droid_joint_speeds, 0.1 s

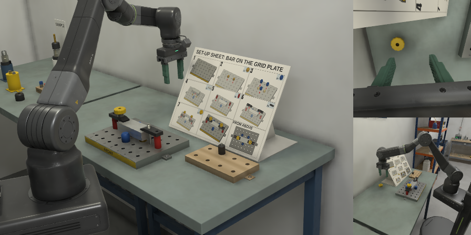R joints -50 54 50 0 76 112, 532 461 1008, 0 0 -100, -89 -47 0, 60. Torso joints 494. Camera 66 -1233 1547, 25 90 -37, 95 -29 -7

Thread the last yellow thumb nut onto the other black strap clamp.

[0.06, 0.47, -0.33, -0.01, -0.14, 0.07, 0.45, 0.000]
